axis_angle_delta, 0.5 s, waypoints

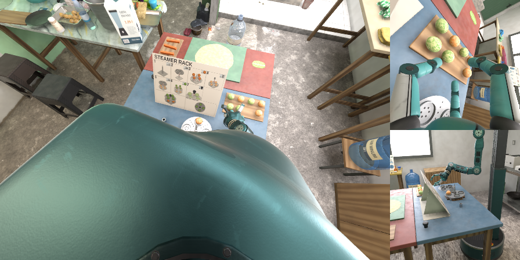R 520 54 100, 85 7 -52, 33 -85 42, 61, tips 0 -38 153, 33 19 152, -34 20 153. Base. Head 37 70. Camera 73 33 793, 28 21 -94, 61 -80 0

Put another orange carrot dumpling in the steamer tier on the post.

position: 9.8 -10.7 -3.7; rotation: -0.72 0.69 -0.09 0.5; gripper: 6.1; thumb: 0.0 0.0 0.0; index: 0.0 -0.1 0.0; middle: 0.1 0.0 0.0
